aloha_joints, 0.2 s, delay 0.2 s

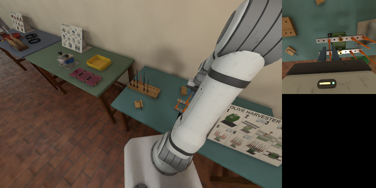R joints 38 15 124 -1 40 -1, 386 -254 249, 0 -1 -100, -59 -81 1, 18. Torso joints 543. Base. Camera -2 141 808, 61 -7 -79, -12 -99 0
[0.659, 0.267, 2.167, -0.010, 0.701, -0.020, 0.16, 0.543, 0.000, 0.000, 0.000]

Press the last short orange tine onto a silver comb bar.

[0.661, 0.255, 2.159, -0.009, 0.722, -0.024, 0.16, 0.543, 0.000, 0.000, 0.000]
